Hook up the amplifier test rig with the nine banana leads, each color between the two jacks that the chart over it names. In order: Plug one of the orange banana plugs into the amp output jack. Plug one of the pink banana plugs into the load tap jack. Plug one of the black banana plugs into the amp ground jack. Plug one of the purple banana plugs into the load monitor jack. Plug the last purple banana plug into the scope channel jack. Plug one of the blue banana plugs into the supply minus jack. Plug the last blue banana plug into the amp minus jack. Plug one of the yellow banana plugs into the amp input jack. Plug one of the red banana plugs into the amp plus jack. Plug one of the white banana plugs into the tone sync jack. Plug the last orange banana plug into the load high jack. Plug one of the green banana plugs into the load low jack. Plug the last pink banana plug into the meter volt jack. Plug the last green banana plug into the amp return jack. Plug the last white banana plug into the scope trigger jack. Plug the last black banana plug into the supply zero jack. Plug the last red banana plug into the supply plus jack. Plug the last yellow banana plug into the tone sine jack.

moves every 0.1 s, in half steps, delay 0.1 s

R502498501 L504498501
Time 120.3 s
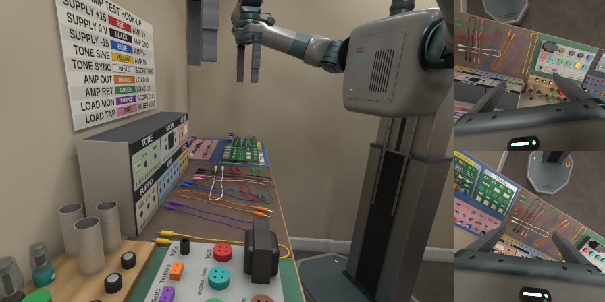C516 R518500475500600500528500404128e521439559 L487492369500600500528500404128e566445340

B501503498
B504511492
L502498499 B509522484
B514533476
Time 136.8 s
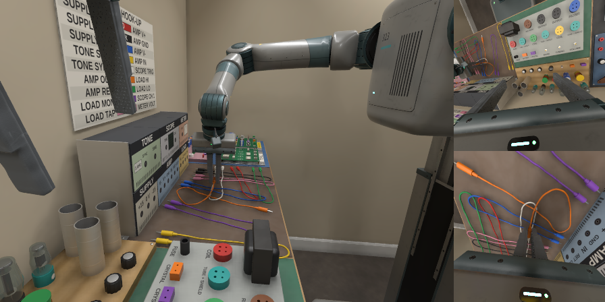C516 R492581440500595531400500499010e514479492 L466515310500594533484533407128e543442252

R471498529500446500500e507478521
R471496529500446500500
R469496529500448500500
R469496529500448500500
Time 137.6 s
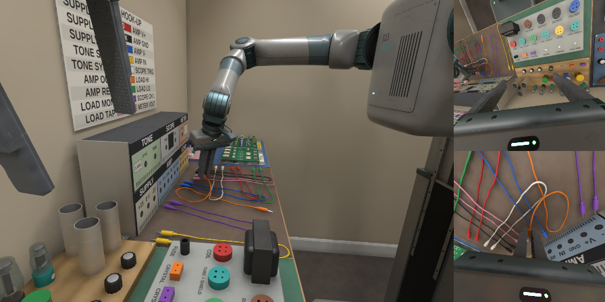C516 R481581449482595525418500443010e518473501 L465515310500594533484533407128e543443251

R472496526500446500500
R472496526500446500500
R472496527502448501500
R472496527500448500500e518484532
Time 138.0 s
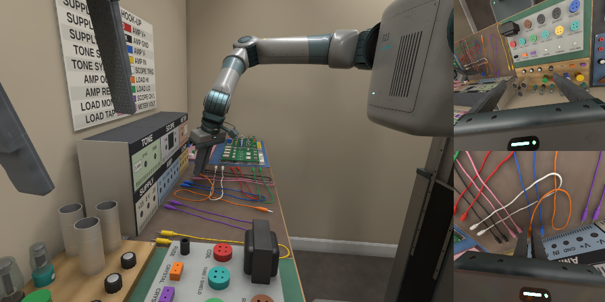C516 R477580454475595519438500421010e521471507 L466515310500594533484533407128e543443251

R474496526500448500500e521494535 Le493500504
R474496526499448502500e527508545 Le493502504
R476500527499448502500e526514540
R474496526499450502500e525508538
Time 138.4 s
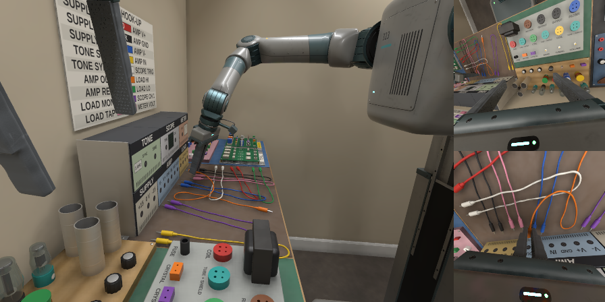C516 R472580458471595511464500407010e525470513 L466515310500594533484533407128e543442251

R477496523500456500500
R483498516500466500500
R491498510500476500500
R496498505
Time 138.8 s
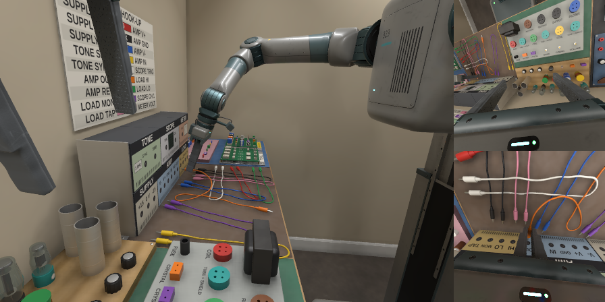C516 R468580461469595504487500401011e529470518 L466515310500594533484532407128e543442251

hold
R501498502
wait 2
R499500502
R496502501501498498500
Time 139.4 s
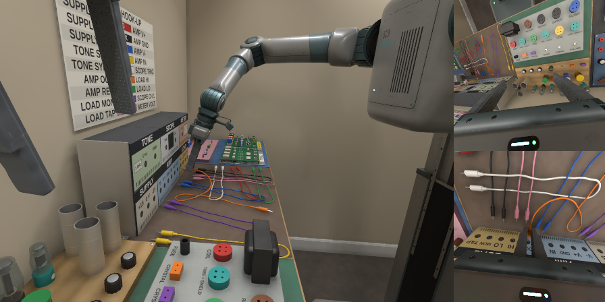C516 R468580461469595503491500400011e529470519 L466515310500594533484532407128e543442251

R487502501
R481500501
R477498502
R474498503
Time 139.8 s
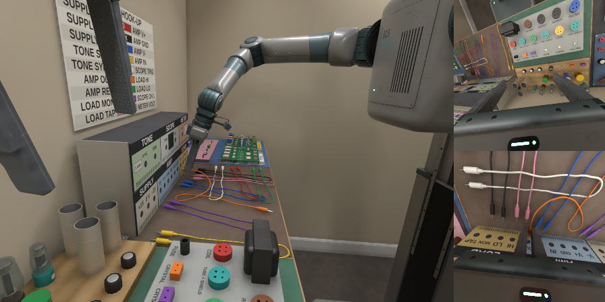C516 R466580461470595503492500400011e528470518 L466515310500594533484532407128e543442251

R474498503
R470498504
R470498504
R467498506
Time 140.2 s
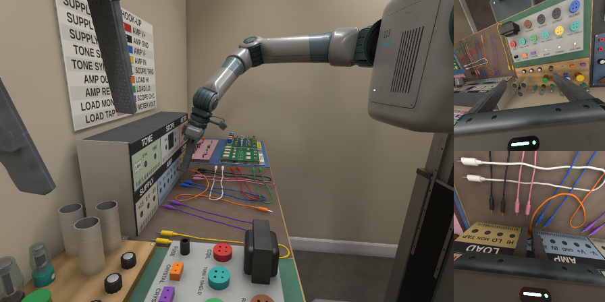C516 R463580462471596503492500400011e527470516 L466515310500594533484532407128e543442251

hold
R478498504
R491498504
R501498502
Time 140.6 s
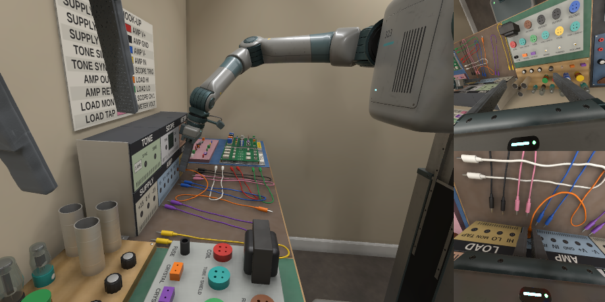C516 R462580462472596503491500400011e526470515 L466515310500594533484533407128e542442252

R503498503
R504498501
hold
hold
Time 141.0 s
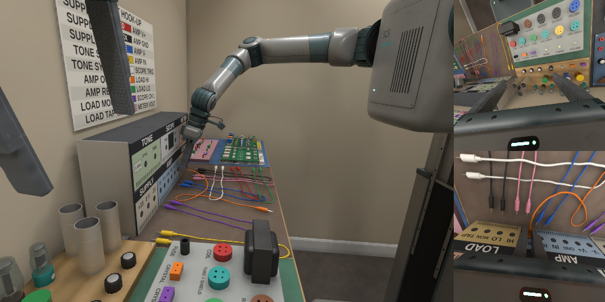C516 R462580462471596503492500400011e527470516 L465515310500594533484533407128e542442251

hold
hold
R502498501500500500510
hold
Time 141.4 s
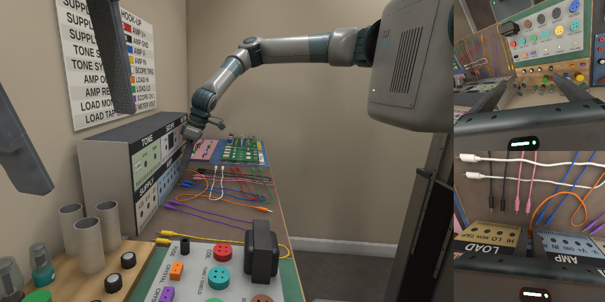C516 R462580462470595503492500400011e527470516 L465515310500594533484532407128e543442251

hold
hold
R506486502
R512468501
R534454503499500502500
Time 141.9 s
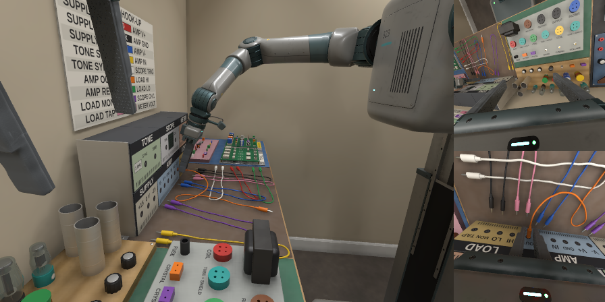C516 R462580462471596503492501400021e527470516 L466515310500594533484533407128e543442251

R564454507e529468537
R586466511499500502500e534472543
R589480514
R575492512499500502500
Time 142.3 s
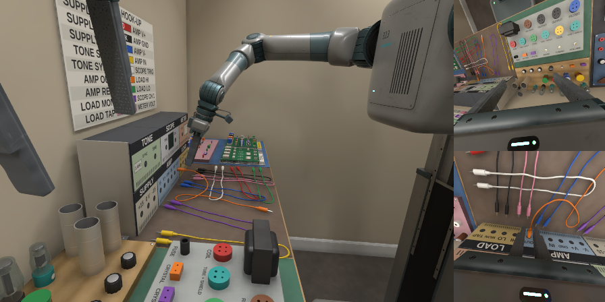C516 R469574462469595503492500400021e531465521 L466515310500594533484533407128e543442251

R554500509
R534502505
R518500503
hold
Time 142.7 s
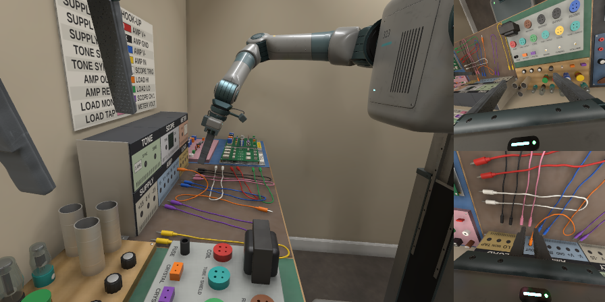C516 R479573464468595503491500400021e536465526 L466515310500594533484532407128e543442251

hold
hold
hold
R496522505
R490544508500502500500
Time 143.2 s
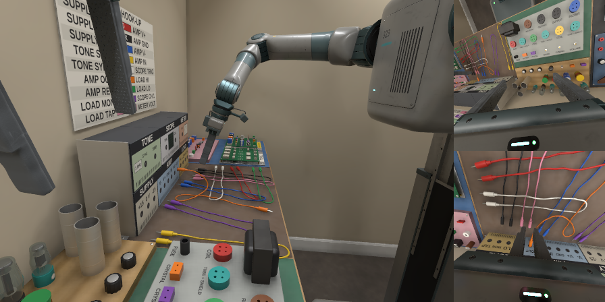C516 R480573464469595503492500400021e536465527 L466515310500594533484532407128e543442251

R483566508
R480570505e486558484
R486562498e488560484
R494548492e494558490
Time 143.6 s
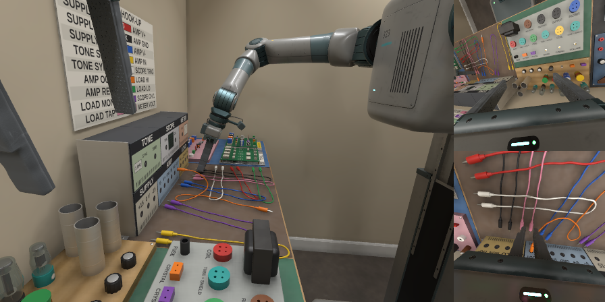C516 R478581465469595503491500400021e534471525 L466515310500594533484532407128e543442251

R498534493e494540490
R497526495e494528490
R498518499e496518493
R498512499
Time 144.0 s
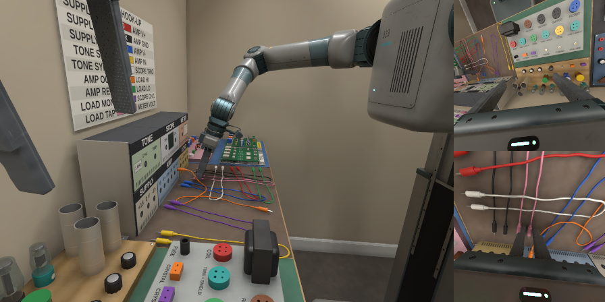C516 R477588464469595503491500400021e533478524 L466515310500594533484532407128e543442251

hold
hold
hold
hold
R502498501500500500479
